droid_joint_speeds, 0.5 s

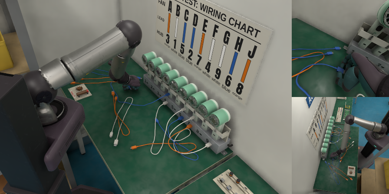R joints 41 75 32 96 32 -34 -30, 601 -130 -4, 18 21 -96, 75 -66 0, 4, tips 18 33 107, 18 59 109, 6 43 65, -9 40 58, -21 39 53. Torso joints 780. Base. Camera -459 -472 901, 73 17 -66, 24 -97 1

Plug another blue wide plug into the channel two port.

[0.10, -0.11, 0.02, 0.07, -0.24, 0.28, -0.12, 1.00, 0.000, -0.002, 0.002, 0.000, 0.001, 0.002, 0.000, 0.002, -0.004, -0.002, 0.001, -0.001, -0.001, 0.003, -0.003, 0.000, 0.000, 0.000, 0.000]
